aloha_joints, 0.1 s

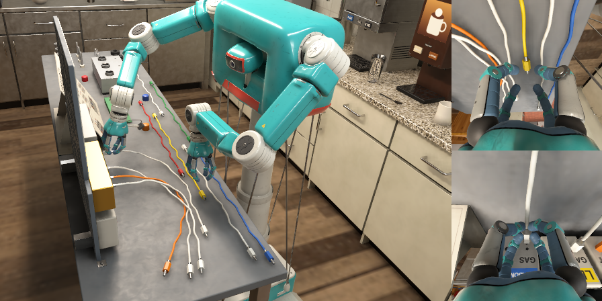R joints 54 44 -81 86 54 -61 25, 492 -240 65, 24 -2 -97, 76 62 17, 13, tips 0 -11 122, 11 0 122, 0 16 123, -16 0 123. L joints 43 12 -78 98 41 -105 123, 278 53 73, 4 24 -97, -83 -52 -17, 37, tips 0 25 123, 25 0 123, 0 -25 123, -25 0 123. Torso joints 639. Base. Camera 837 1052 881, -46 -71 -52, -86 51 6
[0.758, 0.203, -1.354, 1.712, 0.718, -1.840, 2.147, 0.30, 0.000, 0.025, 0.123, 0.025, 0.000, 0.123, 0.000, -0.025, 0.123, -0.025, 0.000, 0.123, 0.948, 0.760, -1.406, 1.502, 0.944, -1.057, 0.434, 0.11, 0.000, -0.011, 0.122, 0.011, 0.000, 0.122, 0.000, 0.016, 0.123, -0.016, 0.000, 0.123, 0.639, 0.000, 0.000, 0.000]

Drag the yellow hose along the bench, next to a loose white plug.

[0.754, 0.201, -1.356, 1.700, 0.713, -1.831, 2.146, 0.29, 0.000, 0.025, 0.123, 0.025, 0.000, 0.123, 0.000, -0.025, 0.123, -0.025, 0.000, 0.123, 0.951, 0.757, -1.404, 1.495, 0.950, -1.057, 0.427, 0.00, 0.000, 0.005, 0.111, -0.013, 0.000, 0.105, 0.000, -0.013, 0.105, 0.013, 0.000, 0.105, 0.639, 0.000, 0.000, 0.000]
